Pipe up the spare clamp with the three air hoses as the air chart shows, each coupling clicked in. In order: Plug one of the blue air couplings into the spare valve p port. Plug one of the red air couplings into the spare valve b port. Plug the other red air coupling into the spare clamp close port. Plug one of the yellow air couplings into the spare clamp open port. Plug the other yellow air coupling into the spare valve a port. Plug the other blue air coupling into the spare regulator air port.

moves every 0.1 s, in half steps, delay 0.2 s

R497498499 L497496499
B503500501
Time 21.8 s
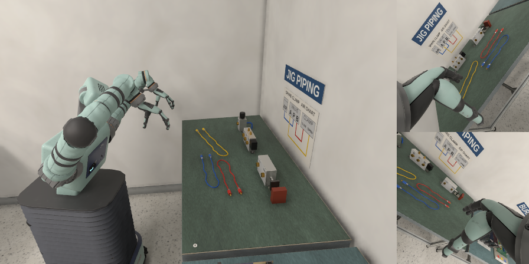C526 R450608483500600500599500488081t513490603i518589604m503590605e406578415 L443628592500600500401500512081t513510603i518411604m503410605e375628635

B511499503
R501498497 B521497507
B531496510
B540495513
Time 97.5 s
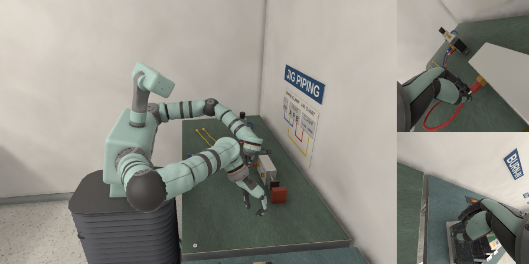C526 R535643397499600500574500433025t513520605i517558605m503558605e464590360 L554683517500600500505500400000t511471605i518457606m503459606e508612545

hold
Lt506462480m502512493
L495498502t504472486i497517491m501505495
L496498502t502492496i499499498m501493499
L496496502t501507499i500485501m501485500
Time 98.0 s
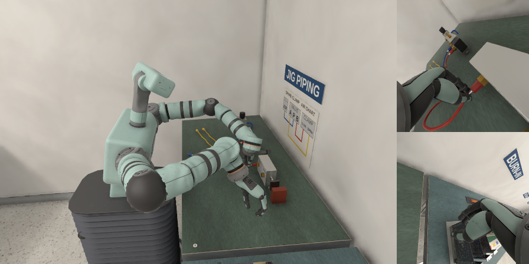C526 R535643397499600500575500433025t513520605i517558605m503558605e463590360 L554683517500600500506500400000t511471605i518457606m503459606e508612545

L495492502t501510499i500484499m501485500
L492472506t500511500i499486500
L485452511t500506500i499495499
L477440528500494500500t500502500m500499500
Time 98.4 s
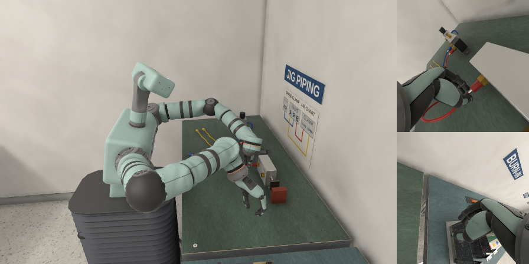C526 R534643397500600500575500433025t513520605i517558605m503558605e463590360 L554683517500600500506500400016t513475604i518446606m504446605e508612545

L471436552500486500500i500501500
L463448580500478500500t500499500i500501500
L459464599501472502500e476478583
L457480609501468502500
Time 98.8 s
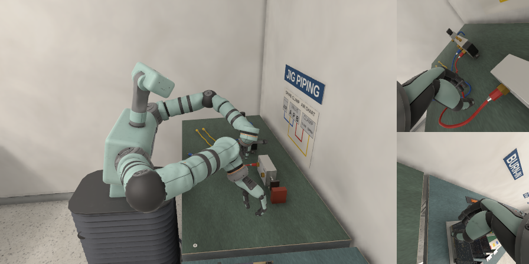C526 R534643397499600500575500433025t513520605i517558605m503558605e463590360 L550671523500600500510500401026t513480604i517441605m504442605e506602553

L454492613501466502500
L454496613501464502500
L454498613501462502500
L454498613501460502500
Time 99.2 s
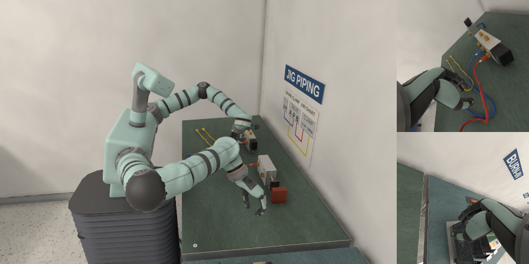C526 R534643397499600500575500433025t513520605i517558605m503558605e463590360 L541666546500600500533500406025t513480604i518442605m504442605e499598573

L453498611503458501500
L455498610502458499500
L457498609500458500500
L454498608501458502500
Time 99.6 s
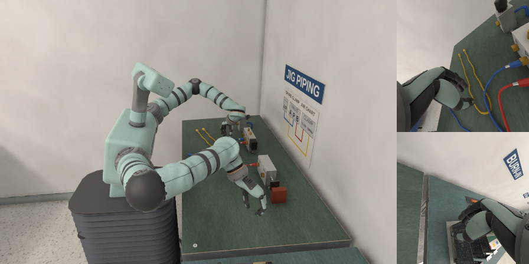C526 R534643397500600500575500433025t513520605i517558605m503558605e463590360 L531666571500600500560500420025t513479604i518442605m504442605e487597590

L454498608501460502500
L456498607503460501500
L456496607502460499500
L454496608502462499500
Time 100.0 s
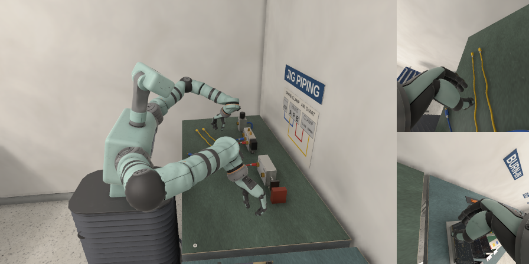C526 R534643397500600500575500433025t513520605i517558605m503558605e463590360 L521666595500600499582500443025t513479604i518442605m504442605e474598602

L456496607502464499500
L457498609500466500500
L457498609501468502500
L456500603503472501500
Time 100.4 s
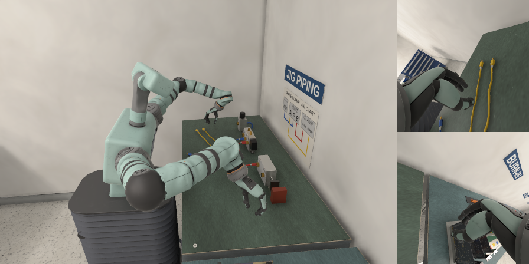C526 R534643397500600500575500433025t513520605i517558605m503558605e463590360 L512666620500600500595500470025t513479604i518442605m504442605e464599608

L460504597502476499500
L465508584502482499500
L473508567502488499500
L485504535
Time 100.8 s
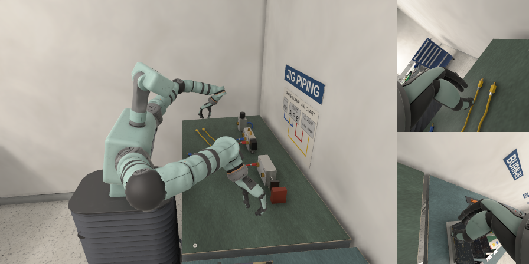C526 R534643397500600500575500433025t513520605i517558605m503558605e463590360 L502667643500600499600500493025t513479604i518442605m504442605e463603609

L495500509
hold
hold
hold
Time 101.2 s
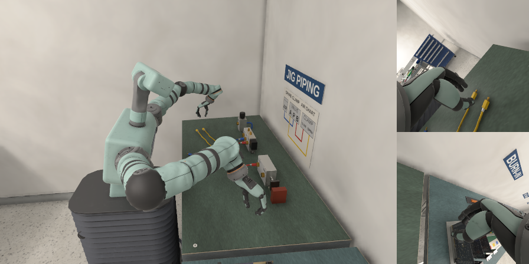C526 R534643397500600500575500433025t513520605i517558605m503558605e463590360 L499669653500600499600500498025t513479604i518442605m504442605e465606609

hold
L500496496
L502496495
L500498496
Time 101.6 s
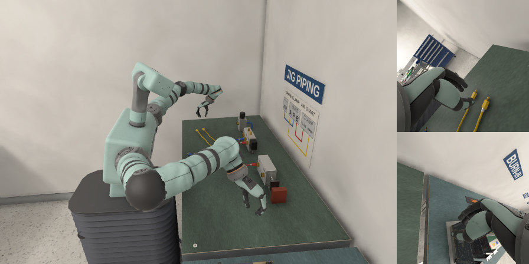C526 R534643397500600500575500433025t513520605i517558605m503558605e463590360 L499669653500600500600500498025t513479604i518442605m504442605e465606609

hold
hold
L495536494501492497500t500501500i500499500m500499500
L493574490502484495500
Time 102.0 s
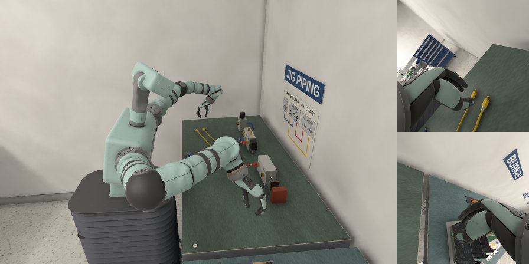C526 R534643397500600500575500433025t513520605i517558605m503558605e463590360 L499669652500600500600500498025t513479604i518442605m504442605e465606609

L493584490502482495500
L494580492500484496500
L495566494500490496500
L496546495
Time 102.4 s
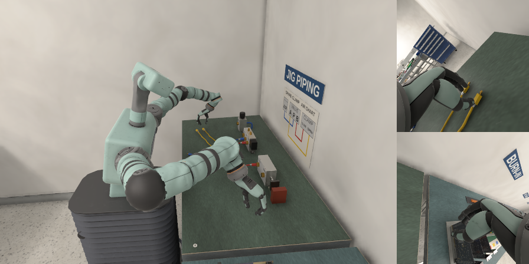C526 R534643397500600500575500433025t513520605i517558605m503558605e463590360 L499685651503600501600497509027t513480604i518441605m504441605e466613610

L497522497
hold
hold
hold
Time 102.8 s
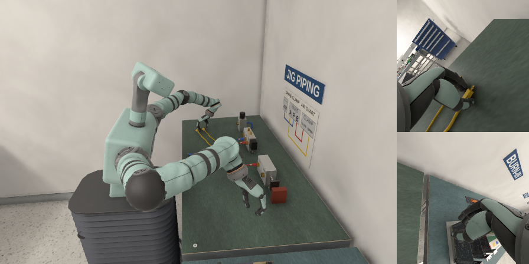C526 R534643397500600500575500433025t513520605i517558605m503558605e463590360 L498693650504600501599496512027t513480604i518442605m504441605e467619609

Lt500496500i500503500m500504500
hold
Lt500496500m500504500
Lt500496500i500504500m500504500
L500500500m500504500
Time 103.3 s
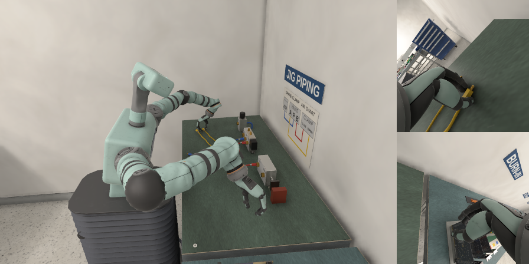C526 R534643397500600500575500433025t513520605i517558605m503558605e464590360 L498693650504600501599496512022t513478604i518442605m504444605e467620609

Lt500497500i500504500m500504500
Lt500496500i500505500m500504500
Li500506500m500504500
Lt500501500i500507499m499500500
